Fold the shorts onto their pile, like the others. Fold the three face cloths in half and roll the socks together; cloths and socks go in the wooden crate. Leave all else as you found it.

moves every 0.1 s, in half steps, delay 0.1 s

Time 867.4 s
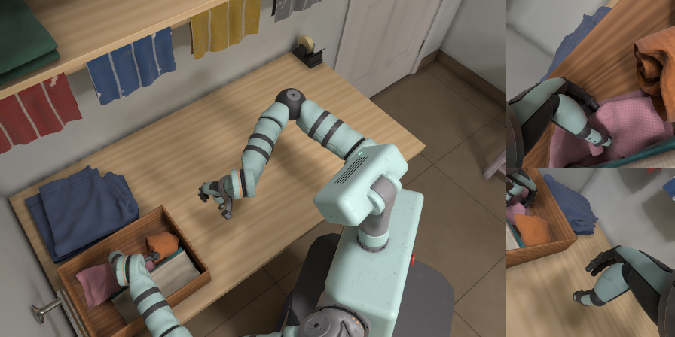C556 R476772401500600500415500553040t513513605i518565605m504566605e532723455 L409809365498600501579503438040t510503605i518450605m503450605e475766293

Li499490500m500489500
Li499489501
Li500487501m500488501
Li500488500m500488501
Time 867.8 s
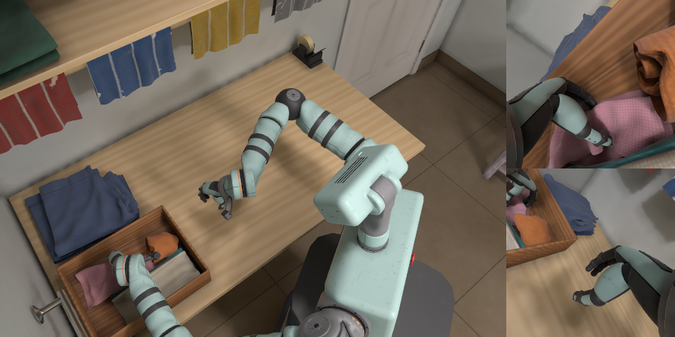C556 R476772401500600500415500553040t513513605i518565605m504566605e532723455 L409809365498600501579502439049t510503605i517441605m503441605e475766293

hold
hold
Lm500497500
hold
hold
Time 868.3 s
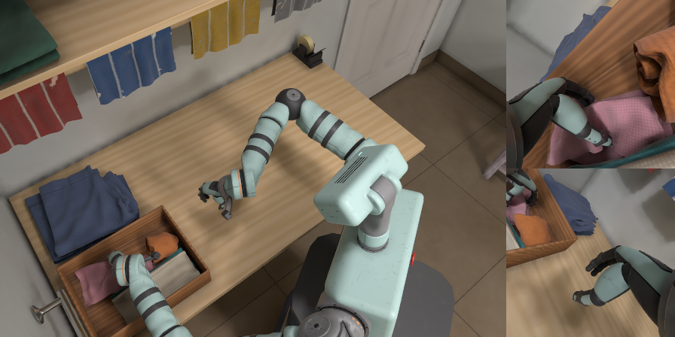C556 R476772401500600500415500553040t513513605i518565605m504566605e532723455 L409809365498600501579502439059t510503605i518430605m503431605e475766293

Li500512500m500512500
Li501511501m500511501
L504502500i500511500m500511500
Li500508500m500508500
hold
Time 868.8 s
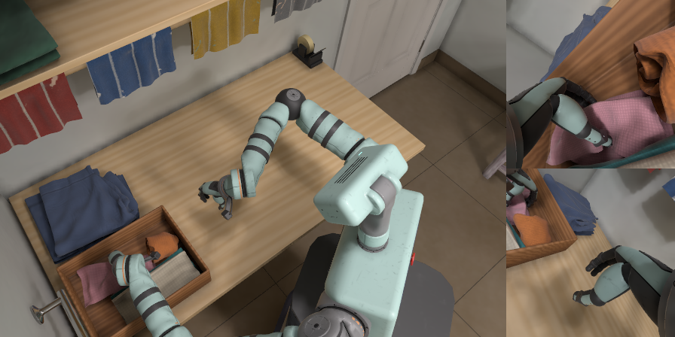C556 R476772401500600500415500553040t513513605i518565605m504566605e532723455 L409809365498600501579502438049t510503605i518441606m503441606e475766293

Lt501500500
hold
hold
hold
L502488499
